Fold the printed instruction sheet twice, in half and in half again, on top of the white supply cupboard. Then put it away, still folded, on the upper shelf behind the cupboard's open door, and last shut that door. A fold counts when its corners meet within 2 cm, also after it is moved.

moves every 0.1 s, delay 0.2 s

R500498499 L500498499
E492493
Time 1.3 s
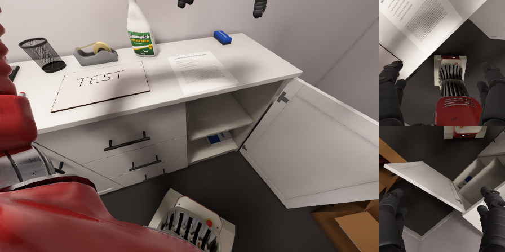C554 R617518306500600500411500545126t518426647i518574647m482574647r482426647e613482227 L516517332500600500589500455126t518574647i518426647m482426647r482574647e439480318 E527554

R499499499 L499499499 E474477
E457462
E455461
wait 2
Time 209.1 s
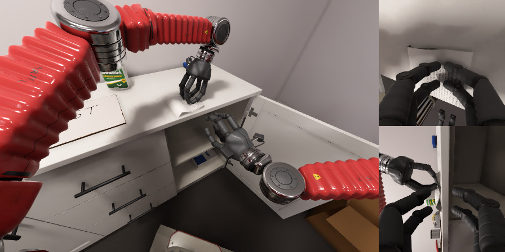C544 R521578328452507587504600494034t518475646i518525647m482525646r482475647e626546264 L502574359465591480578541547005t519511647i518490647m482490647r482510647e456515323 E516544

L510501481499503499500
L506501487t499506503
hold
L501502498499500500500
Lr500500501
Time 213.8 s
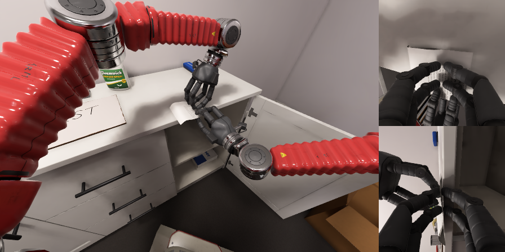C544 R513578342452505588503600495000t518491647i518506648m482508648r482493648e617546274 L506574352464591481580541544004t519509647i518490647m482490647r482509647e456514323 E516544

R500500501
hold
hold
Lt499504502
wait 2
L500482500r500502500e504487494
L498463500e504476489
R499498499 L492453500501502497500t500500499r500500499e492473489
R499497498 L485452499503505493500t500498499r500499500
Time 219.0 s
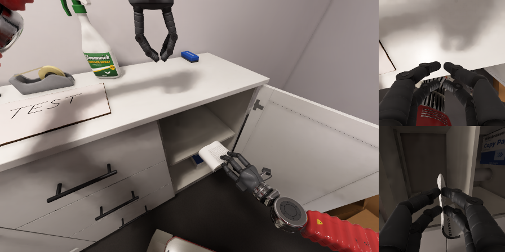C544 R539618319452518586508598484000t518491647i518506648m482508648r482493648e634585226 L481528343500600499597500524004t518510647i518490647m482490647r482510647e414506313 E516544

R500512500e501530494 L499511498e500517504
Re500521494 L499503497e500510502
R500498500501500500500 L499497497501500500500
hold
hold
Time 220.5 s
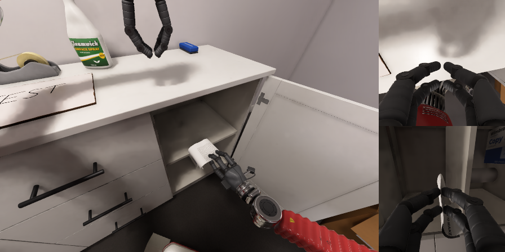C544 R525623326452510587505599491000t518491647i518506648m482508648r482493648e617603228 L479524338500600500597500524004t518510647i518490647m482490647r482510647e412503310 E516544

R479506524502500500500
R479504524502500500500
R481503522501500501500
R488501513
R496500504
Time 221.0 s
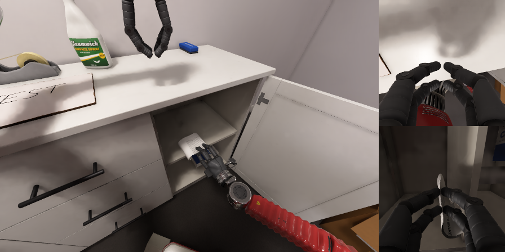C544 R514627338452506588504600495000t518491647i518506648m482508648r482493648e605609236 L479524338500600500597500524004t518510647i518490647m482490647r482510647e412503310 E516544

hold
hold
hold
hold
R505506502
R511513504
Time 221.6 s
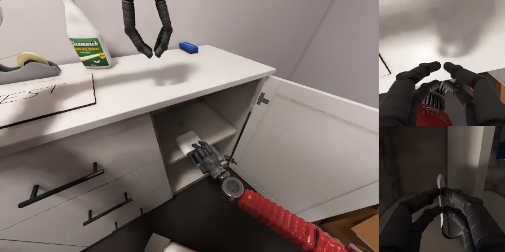C544 R511628342452506588503600495000t518491647i518506648m482508648r482493648e602611238 L479524338500600500597500524004t518510647i518490647m482490647r482510647e412503310 E516544

R514515506
R516511508
R517509509
R517508509
R516508508e497504495
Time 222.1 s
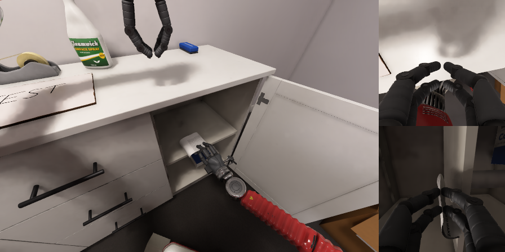C544 R519635346452506588503600495000t518491647i518506648m482508648r482493648e600614234 L479524338500600500597500524004t518510647i518490647m482490647r482510647e412503310 E516544

R516508508e500501498
R515508507
R513508506
R511509506
R508508505
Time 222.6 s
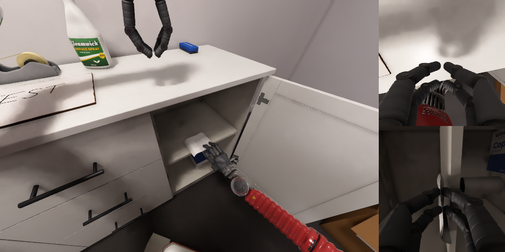C544 R527640350452506588503600495000t518491647i518506648m482508648r482493648e601613234 L479524338500600500597500524004t518510647i518490647m482490647r482510647e412503310 E516544

R505504502
hold
hold
R499499500
Rt500516492i500475487m500476488
Rt500507495i500487492m500487493r500512493
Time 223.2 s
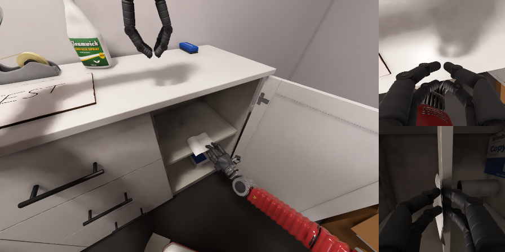C544 R530643351452506588503600495000t518491647i518506648m482508648r482493648e602611237 L479524338500600500597500524004t518510647i518490647m482490647r482510647e412503310 E516544

R500498499t500489499i500510498m500509498r500490498
Rt500477500i500526499m500524499r500475499
Rt500475501i500530500m500527500r500472500
Rt500484500i500521500r500480500
Rt500495500m500508500
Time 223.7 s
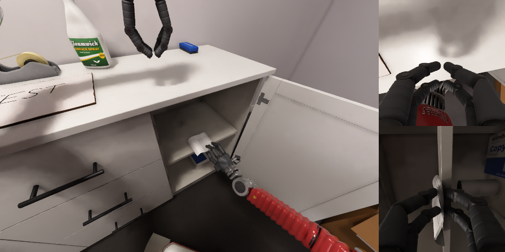C544 R529643351452506588503600495028t518475647i518520647m482521647r482479647e602611237 L479524338500600500597500524004t518510647i518490647m482490647r482510647e412503310 E516544

Rr500498500
hold
R500497500
Rt500500499
R500496499
R500496499
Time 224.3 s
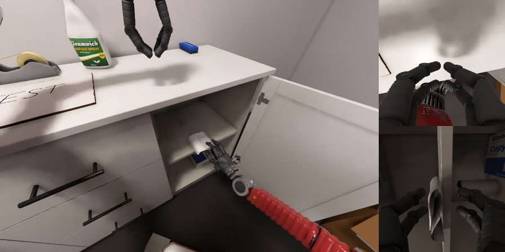C544 R529643352452506588503600495052t518466647i518534646m482534647r482466647e602611237 L479524338500600500597500524004t518510647i518490647m482490647r482510647e412503310 E516544

R500496500
R499495500
R499495499
R500495499
R500496499
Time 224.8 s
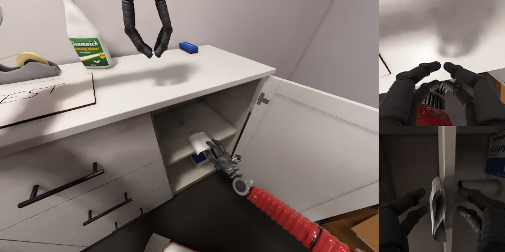C544 R529641352452506588503600495052t518466646i518534646m482534647r482466647e602612236 L479524338500600500597500524004t518510647i518490647m482490647r482510647e412503310 E516544

R500496500
R500496500
R500495500
R500495499
hold
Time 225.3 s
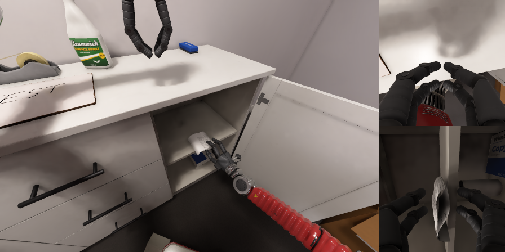C544 R529640352452506588503600495052t518466646i518534646m482534647r482466647e602612235 L479524338500600500597500524004t518510647i518490647m482490647r482510647e412503310 E516544

R499497499
hold
hold
hold
R500501501498501499500t500496500i500504500m500504500r500496500e497503498
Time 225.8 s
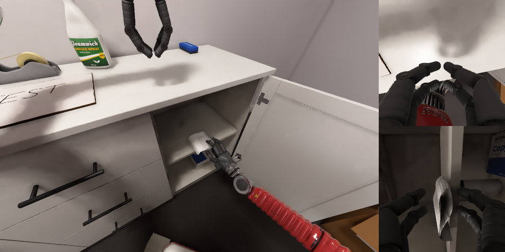C544 R529639351452506588503600495052t518466646i518534646m482534647r482466647e602612235 L479524338500600500597500524004t518510647i518490647m482490647r482510647e412503310 E516544

R499502501496500498500t500493500i500507500m500507500r500493500
R498501500496500497500t500490500i500510500m500510500r500490500
R498500500496500497500t500489500i500511500m500511500r500488500e504495505
R497500501495500497500t500489500i500512500m500512500r500488500
R497501501495500497500t500489500i500512500m500512500r500488500
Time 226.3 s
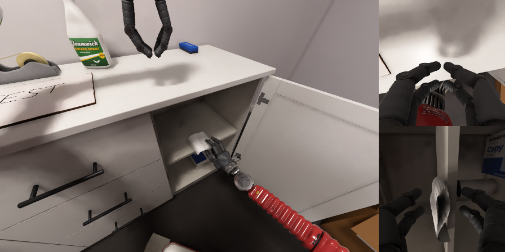C544 R529641352453513587507599489072t518456646i518544646m482543647r482457647e602612235 L479524338500600500597500524004t518510647i518490647m482490647r482510647e412503310 E516544

R499502501495500497500
R499503500495500498500
R499501500495500497500
R499501500495500497500
R499501500495500497500
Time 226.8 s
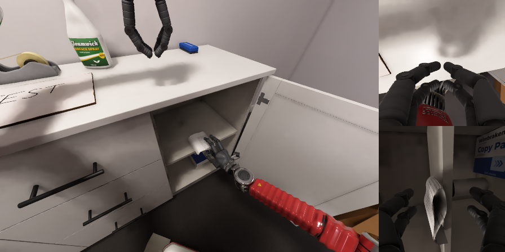C544 R528643352454523586512597480094t518445646i518555647m482555647r482445647e608602245 L479524338500600500597500524004t518510647i518490647m482490647r482510647e412503310 E516544

R498503500495500497500
R499502500495500497500
R499503500495500498500
R499506501
R498511502
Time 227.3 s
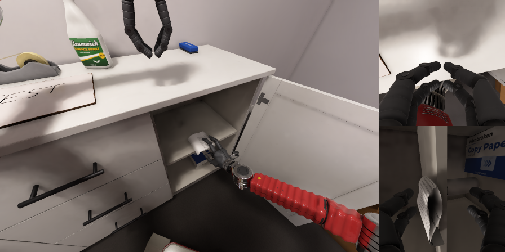C544 R527645352455533583516594471094t518445646i518555647m482555647r482445647e610594252 L479524338500600500597500524004t518510647i518490647m482490647r482510647e412503310 E516544

R499514501
R498513501
R499511502
R499509502
R498506502
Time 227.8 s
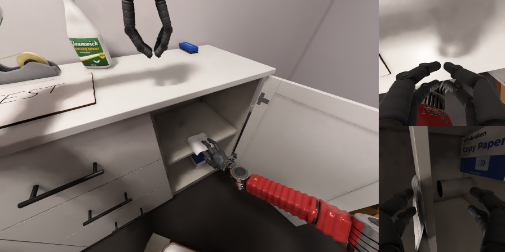C544 R527652353455534583516594470094t518445646i518555647m482555647r482445647e607598251 L479524338500600500597500524004t518510647i518490647m482490647r482510647e412503310 E516544

R497502504
R496501508499500499500
R493501512t500502501
R492500514
R492500514500500500500r500503500
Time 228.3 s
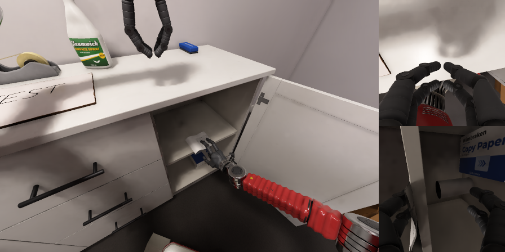C544 R525654358455534583517594470097t518442646i518555647m482555647r482442646e602600254 L479524338500600500597500524004t518510647i518490647m482490647r482510647e412503310 E516544

R492499515t500504501
R492500513t500505501r500504501
R495500508t500505500r500504501
hold
Rt500506500r500505501
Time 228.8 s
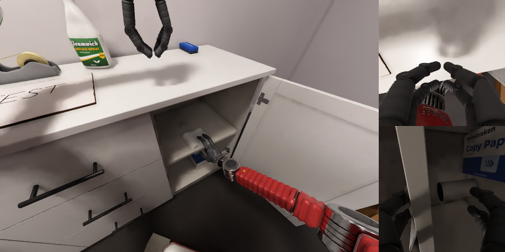C544 R521654364455534583517594471097t518443647i518555647m482555647r482443646e595601258 L479524338500600500597500524004t518510647i518490647m482490647r482510647e412503310 E516544

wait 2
R500499499
R500497499t500506501r500505500
R501495499
R501493500
R500491500
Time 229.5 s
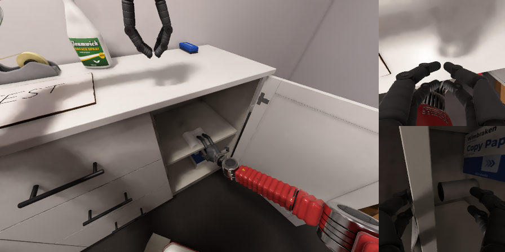C544 R521653364455534583517594470093t519446647i518555647m482555647r482446647e596599259 L479524338500600500597500524004t518510647i518490647m482490647r482510647e412503310 E516544

R499488500t500501500r500498500
R500485500t500497500r500497500
R500485499t500496499
R500484499r500498500
R501485498
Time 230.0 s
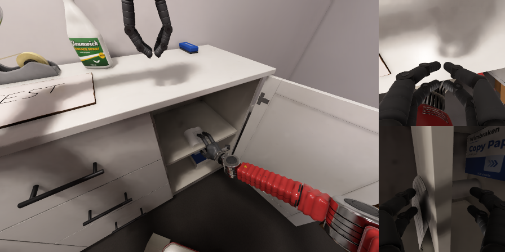C544 R521648364455534583517594470092t519447647i518555647m482555647r482446647e598596261 L479524338500600500597500524004t518510647i518490647m482490647r482510647e412503310 E516544

R504486492t500499500
R508488484
R513493476
R515495472
R516491469499500500500
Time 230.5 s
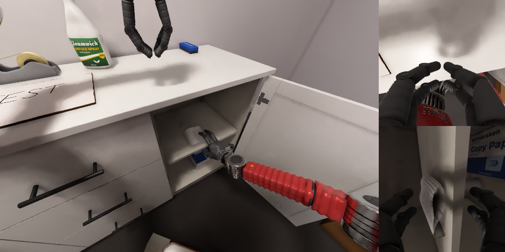C544 R524642358455534583517594470095t519444647i518555647m482555647r482445647e607590259 L479524338500600500597500524004t518510647i518490647m482490647r482510647e412503310 E516544

R516484470498500499500
R515475473497499498500
R514468475496499498500
R513465475495500498500
R513465475495500497500
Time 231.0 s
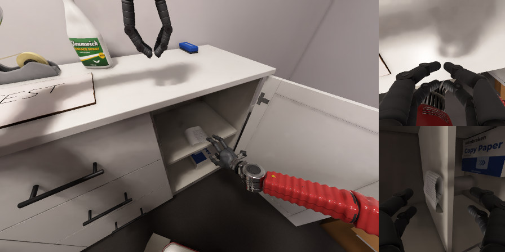C544 R532634344456538581519592467095t519444647i518555647m482555647r482445647e619582252 L479524338500600500597500524004t518510647i518490647m482490647r482510647e412503310 E516544

R513466476496500497500
R512467477496500498500
R507480486
R502492496499499499500
hold
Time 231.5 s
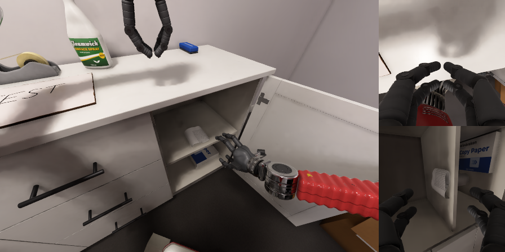C544 R539616331458547578522588459095t519444647i518555647m482555647r482445647e632561247 L479524338500600500597500524004t518510647i518490647m482490647r482510647e412503310 E516544

R499498500500500500500
hold
L500498499
R500493500e499497498 L500493498e500495499
R500485500501500500500e499491495 L500485497e500488496
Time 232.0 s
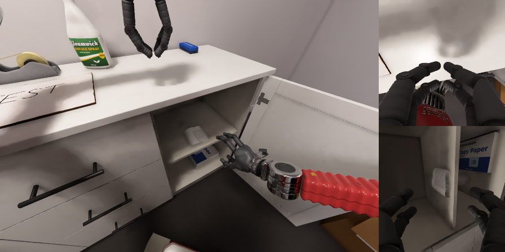C544 R539616330458547577523588459095t519444647i518555647m482555647r482445647e632560248 L479524338500600500597500524004t518510647i518490647m482490647r482510647e412503310 E516544

R500477500e498484494 L499477496501500500500e501480494
R500473500e498480494 L499473498e502478494
R500473500e497478494 L500473499e503479494
R500475499e497478494 L500475499e502479495
R499476499e496478495 L500477499e502479494
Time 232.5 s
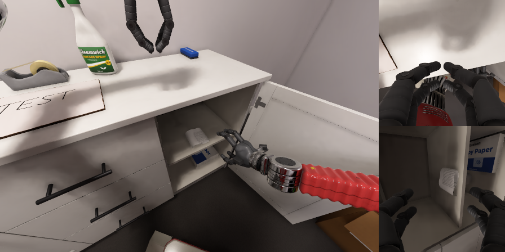C544 R540614335458547578523588459095t519444647i518555647m482555647r482445647e632561249 L480522341500600501597500524004t518510647i518490647m482490647r482510647e414502312 E516544

R500479499e496479496 L500479500e501479494
R500481499e496480496 L500480500e501481495
R500480499e496480496 L500480500e501481496
R500479499e496479496 L500480500e502481495
R500482499e496481496 L500483501e502482496
